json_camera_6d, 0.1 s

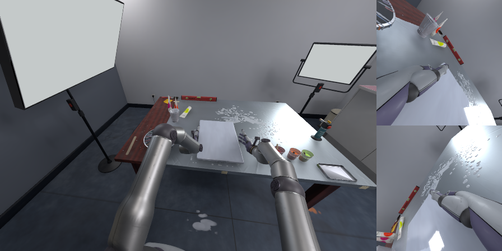R 339 92 925, -77 -24 60, 63 -12 76, 38, tips 75 96 95, 32 145 119, 6 156 125, -21 152 116. L 132 69 954, 90 -12 42, 43 19 -88, 38, tips 76 -97 95, 32 -146 119, 6 -156 125, -21 -148 119. Camera 1459, 0 -80 -59
{"right": {"position": [0.339, 0.092, 0.925], "rotation": [0.106, -0.963, -0.246, 0.634, -0.125, 0.763], "gripper": 0.038, "thumb": [0.075, 0.096, 0.095], "index": [0.032, 0.145, 0.119], "middle": [0.006, 0.156, 0.125], "ring": [-0.021, 0.152, 0.116]}, "left": {"position": [0.132, 0.069, 0.954], "rotation": [-0.027, -0.973, -0.228, 0.434, 0.194, -0.880], "gripper": 0.038, "thumb": [0.076, -0.097, 0.095], "index": [0.032, -0.146, 0.119], "middle": [0.006, -0.156, 0.125], "ring": [-0.021, -0.148, 0.119]}}

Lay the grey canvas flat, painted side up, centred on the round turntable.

{"right": {"position": [0.325, 0.090, 0.924], "rotation": [0.175, -0.960, -0.219, 0.605, -0.070, 0.793], "gripper": 0.038, "thumb": [0.075, 0.096, 0.095], "index": [0.032, 0.145, 0.119], "middle": [0.005, 0.156, 0.125], "ring": [-0.021, 0.154, 0.113]}, "left": {"position": [0.145, 0.068, 0.952], "rotation": [-0.080, -0.975, -0.208, 0.419, 0.156, -0.894], "gripper": 0.038, "thumb": [0.076, -0.097, 0.095], "index": [0.032, -0.146, 0.118], "middle": [0.005, -0.156, 0.125], "ring": [-0.021, -0.148, 0.119]}}
